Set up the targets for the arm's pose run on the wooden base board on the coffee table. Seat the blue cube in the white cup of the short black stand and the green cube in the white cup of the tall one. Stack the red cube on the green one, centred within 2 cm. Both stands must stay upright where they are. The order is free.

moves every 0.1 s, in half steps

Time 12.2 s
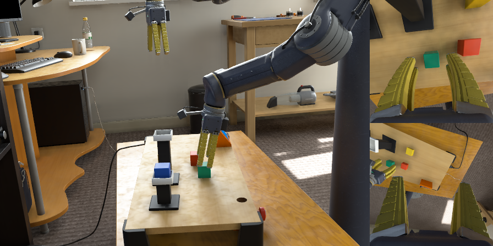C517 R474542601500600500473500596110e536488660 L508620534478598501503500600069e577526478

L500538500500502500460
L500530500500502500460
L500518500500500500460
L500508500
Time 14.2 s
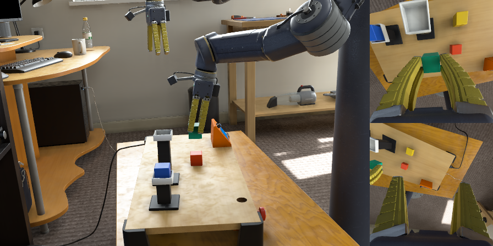C517 R474542601500600500473500596110e536488660 L501590532478598501503500600037e572519469

L433412488
L419434487500500500500
L415462484
L423494487
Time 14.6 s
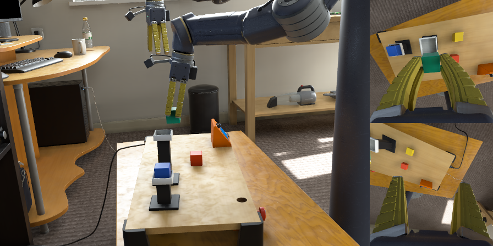C517 R474542601500600500473500596110e536488660 L485578529479598501503500600037e562511470

L441520491
L466528494
L486524496
L496514498
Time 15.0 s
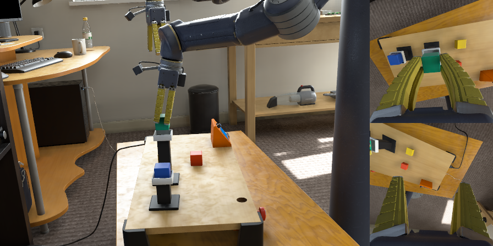C517 R474542601500600500473500596110e536488660 L479583528479598501503500600037e558509476

hold
hold
hold
L502504500
L502508502
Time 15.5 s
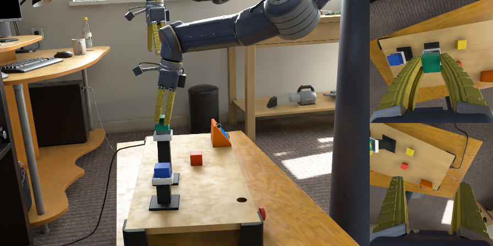C517 R474542601500600500473500596110e536488660 L479584528478598501503500600037e559510476

L502510502
L500512502498498500500
L500512500
L500512500500500500500
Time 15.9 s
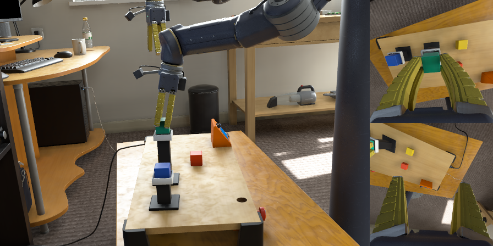C517 R474542601500600500473500596110e536488660 L479586529478598500503501600037e559510477

L500512498
L500512498
L500512500
L500510500
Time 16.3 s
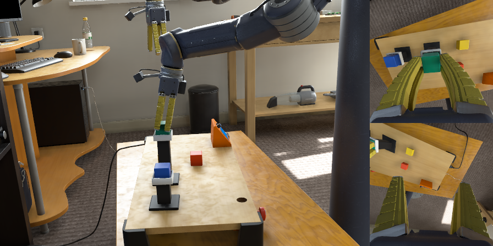C517 R474542601500600500473500596110e536488660 L479588528478598500503500600037e559511478

L500508500
hold
hold
L500500500500500500534
hold
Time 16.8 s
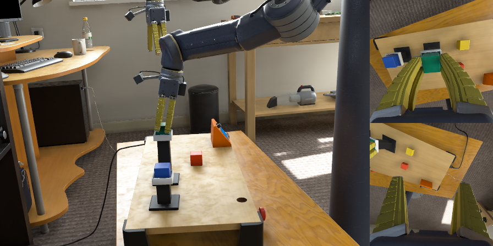C517 R474542601500600500473500596110e536488660 L479589528478598500503500600037e559511478

hold
hold
hold
hold
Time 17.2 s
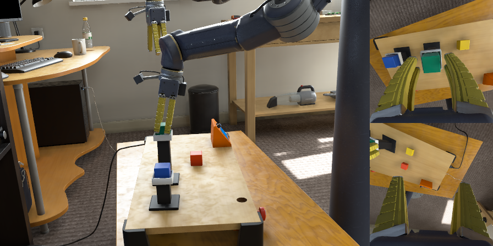C517 R474542601500600500473500596110e536488660 L479590528478598500503500600067e559511478

hold
hold
L502488502
L504474504
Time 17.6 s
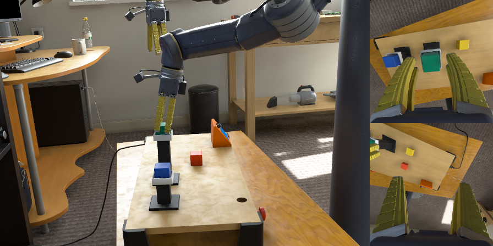C517 R474542601500600500473500596110e536488660 L479589528478598500503500600069e559511478

L509454511
L519444524
L533452544
L547472560e501504508
